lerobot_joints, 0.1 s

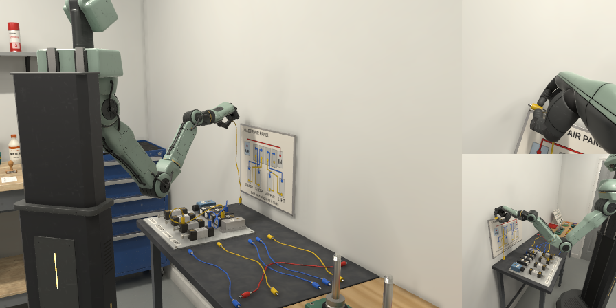R joints 17 35 102 -21 -50 30, 815 -263 406, 76 -29 -58, 39 -51 76, 0, tips 23 41 129, 24 67 131, 8 54 75, -14 52 67. Torso joints 668. Base. Camera -1187 -768 651, 95 24 -19, 25 -97 0
{"j1.pos": 16.6, "j2.pos": 35.3, "j3.pos": 102.4, "j4.pos": -21.0, "j5.pos": -49.9, "j6.pos": 29.8, "grip.pos": 0, "thumb_x.pos": 23.5, "thumb_y.pos": 41.0, "thumb_z.pos": 128.9, "index_x.pos": 24.4, "index_y.pos": 67.3, "index_z.pos": 131.4, "middle_x.pos": 8.1, "middle_y.pos": 53.9, "middle_z.pos": 75.2, "ring_x.pos": -13.6, "ring_y.pos": 51.9, "ring_z.pos": 66.7, "t1.pos": 668.4, "forward.pos": 0.0, "left.pos": 0.0, "turn_left.pos": 0.0}

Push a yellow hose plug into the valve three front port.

{"j1.pos": 16.6, "j2.pos": 35.3, "j3.pos": 102.4, "j4.pos": -21.0, "j5.pos": -50.0, "j6.pos": 29.8, "grip.pos": 0, "thumb_x.pos": 24.6, "thumb_y.pos": 48.5, "thumb_z.pos": 125.6, "index_x.pos": 25.3, "index_y.pos": 60.1, "index_z.pos": 128.0, "middle_x.pos": 8.1, "middle_y.pos": 54.0, "middle_z.pos": 75.1, "ring_x.pos": -13.6, "ring_y.pos": 52.0, "ring_z.pos": 66.6, "t1.pos": 668.4, "forward.pos": 0.1, "left.pos": 0.0, "turn_left.pos": 0.0}
